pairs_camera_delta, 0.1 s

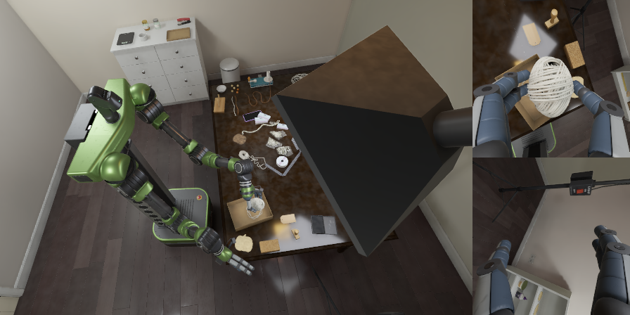R 36 512 1075, 79 61 2, 31 -37 -87, 126, tips 0 -75 146, 12 74 147, -12 74 147. L 108 251 1263, 42 69 59, -33 73 -60, 60, tips 0 39 146, 12 -40 147, -12 -38 146. Camera 1443, -8 -54 -83

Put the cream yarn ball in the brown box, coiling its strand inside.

R: position x=+0 y=+0 z=+0 index index_x=+0 index_y=+0 index_z=+0 middle middle_x=+0 middle_y=+0 middle_z=+0 | L: position x=+10 y=-6 z=+50 rotation rx=+1.7 ry=-1.8 rz=+1.1 grip=-15 thumb thumb_x=+0 thumb_y=-4 thumb_z=+0 index index_x=+0 index_y=+4 index_z=+0 middle middle_x=+0 middle_y=+1 middle_z=+0
